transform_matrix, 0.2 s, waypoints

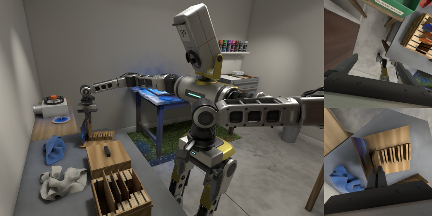R 422 -589 136, 0 0 -100, -88 48 0, 3. L 400 280 280, 0 0 -100, 0 -100 0, 110. Base. Camera 737 530 650, -59 -72 -35, -78 62 4
right matrix: -0.478 -0.879 -0.001 0.422 -0.879 0.478 0.000 -0.589 0.000 0.001 -1.000 0.136; gripper: 0.003
left matrix: 1.000 0.000 0.000 0.400 0.000 -1.000 0.000 0.280 0.000 0.000 -1.000 0.280; gripper: 0.110
base: 0.000 0.000 0.000

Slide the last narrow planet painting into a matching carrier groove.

right matrix: -0.474 -0.880 0.003 0.422 -0.880 0.474 0.002 -0.589 -0.003 -0.002 -1.000 0.182; gripper: 0.000
left matrix: 1.000 -0.001 0.000 0.400 -0.001 -1.000 -0.001 0.280 0.000 0.001 -1.000 0.281
